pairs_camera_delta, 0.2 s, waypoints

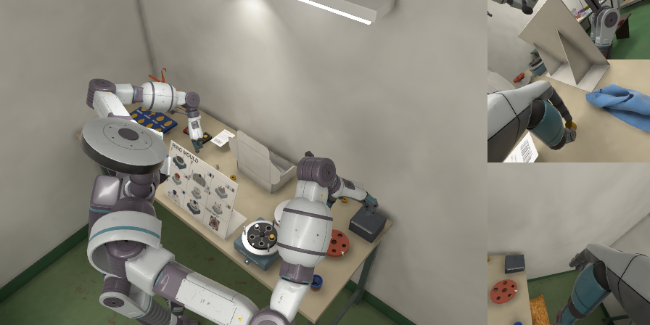R 323 152 1373, 5 69 73, 100 -8 2, 119, tips 21 -14 152, 30 130 154, 6 130 155. L -244 -75 2248, 3 69 72, -34 -67 66, 4, tips 21 -41 153, 24 -75 154, 9 -55 79. Base. Camera 2440, -4 -69 -72

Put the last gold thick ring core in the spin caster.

R: position x=+0 y=+1 z=+0 rotation rx=-0.2 ry=-0.1 rz=+0.2 thumb thumb_x=+0 thumb_y=+0 thumb_z=+0 | L: position x=+64 y=+55 z=-110 rotation rx=-0.3 ry=+0.6 rz=-0.1 grip=-4 thumb thumb_x=+1 thumb_y=-10 thumb_z=-3 index index_x=+2 index_y=+10 index_z=-3 middle middle_x=+0 middle_y=+0 middle_z=+0 | base forward=+0 left=+0 turn_left=+0.0
